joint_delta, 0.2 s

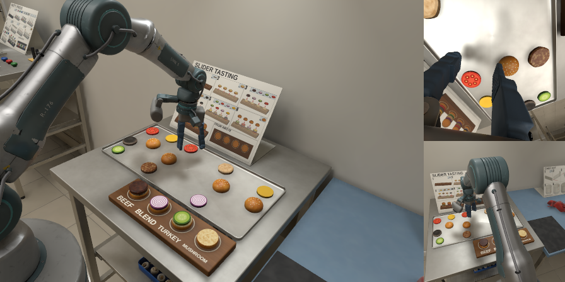R joints 30 44 84 4 57 -47, 571 -289 69, -5 10 -99, -26 96 11, 61. Torso joints 205. Base. Camera -321 -434 648, 85 4 -52, 8 -99 6

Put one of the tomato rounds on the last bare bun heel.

R486548419513523580500 B500500500
